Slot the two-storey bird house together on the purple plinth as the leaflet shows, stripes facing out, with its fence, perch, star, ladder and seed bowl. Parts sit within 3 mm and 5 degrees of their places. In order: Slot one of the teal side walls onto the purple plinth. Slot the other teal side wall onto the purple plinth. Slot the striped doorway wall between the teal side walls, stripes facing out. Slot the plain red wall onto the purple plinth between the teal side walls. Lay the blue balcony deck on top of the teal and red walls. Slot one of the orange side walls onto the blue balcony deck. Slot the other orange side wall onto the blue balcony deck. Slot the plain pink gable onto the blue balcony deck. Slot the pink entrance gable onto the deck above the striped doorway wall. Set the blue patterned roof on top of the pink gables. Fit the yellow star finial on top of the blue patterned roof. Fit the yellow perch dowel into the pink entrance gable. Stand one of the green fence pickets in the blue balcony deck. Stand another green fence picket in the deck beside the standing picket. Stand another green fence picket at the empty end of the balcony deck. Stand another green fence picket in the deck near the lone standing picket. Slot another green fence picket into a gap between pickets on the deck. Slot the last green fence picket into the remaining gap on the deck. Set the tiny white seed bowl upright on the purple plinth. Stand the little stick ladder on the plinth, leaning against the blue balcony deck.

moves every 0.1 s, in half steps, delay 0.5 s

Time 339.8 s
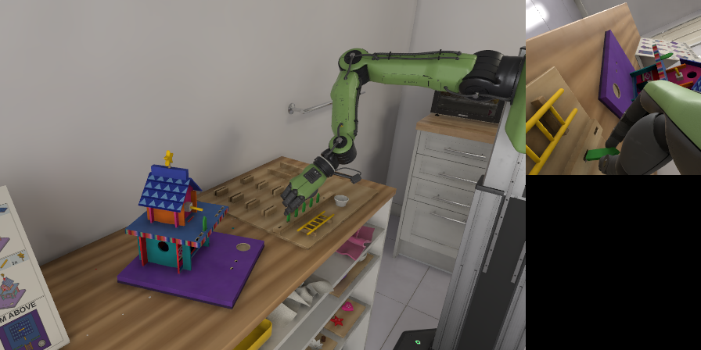C523 R522624483454586521442489419002t515534624i516558626m507544571r490540563e571536547

R500496502
hold
hold
hold
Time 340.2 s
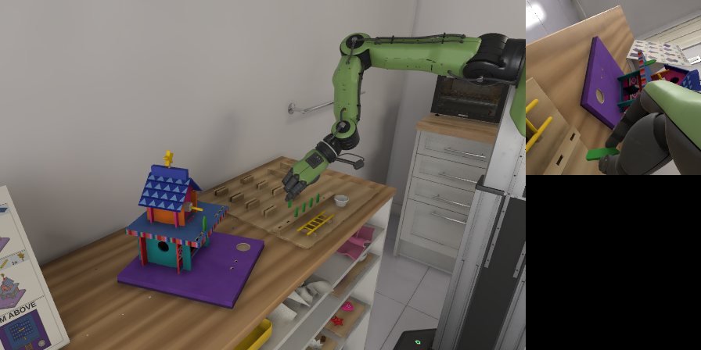C523 R522613482454586521442489419002t515534624i516558626m507544571r490540563e570525546

hold
B506500500
B518500500
B532500500
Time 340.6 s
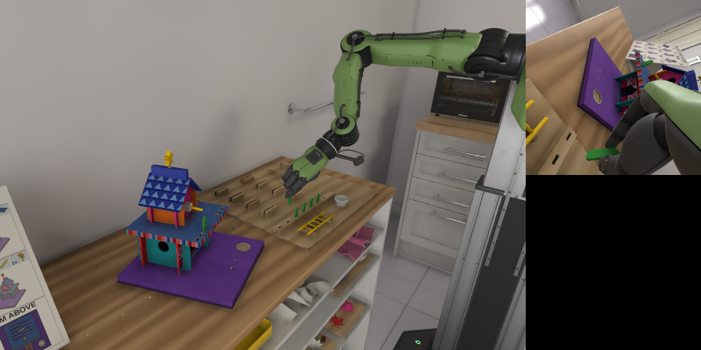C523 R522612483454586521442489419002t515534624i516558626m507544571r490540563e571523547

B544500500
B554500500
B560500500
B562500500
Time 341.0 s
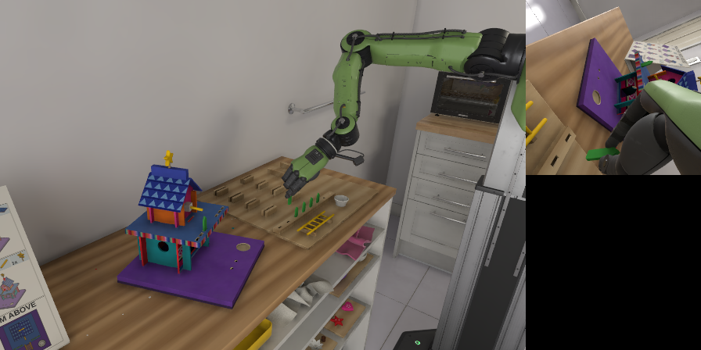C523 R522612482454586521442489419002t515534624i516558626m507544571r490540563e570523546

B560500499
B555500499
B547500500
B536500500
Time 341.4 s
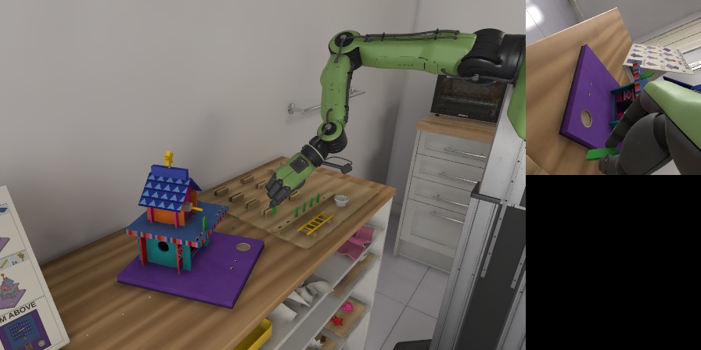C523 R509612465454586521442489419002t515534624i516558626m507544571r490540563e560523532

B524500500
hold
hold
hold
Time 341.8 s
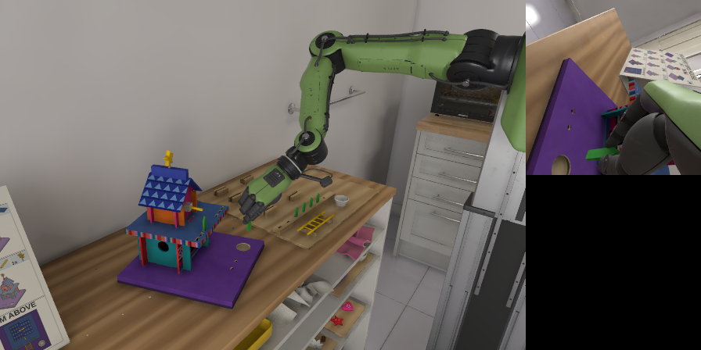C523 R494613445455586521442490419002t515534624i516558626m507544571r490540563e544523511

hold
hold
hold
hold
